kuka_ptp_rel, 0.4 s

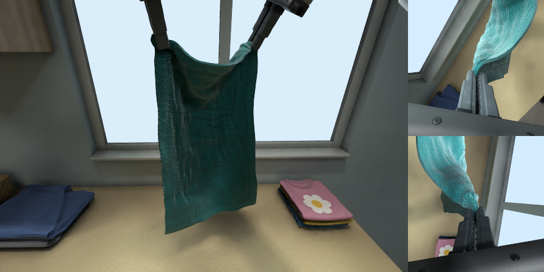R joints 130 25 -92 36 -64 103 -85, 553 -222 582, 33 34 -88, 89 20 41, 4. L joints 134 0 -88 45 -73 97 -30, 508 -22 581, 44 -16 -88, -89 -20 -41, 3. Torso joints 451. Base. Head -12 24. Camera 131 -19 559, 89 -19 -41, -21 -98 0

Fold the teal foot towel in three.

R: PTP_REL {A1 -0.02, A2 0.12, A3 0.00, A4 0.09, A5 -0.03, A6 0.00, A7 -0.05}
R: GRIP(2.1)
L: GRIP(3.1)
SET_base({forward 0.0, left 0.0, turn_left -0.09})
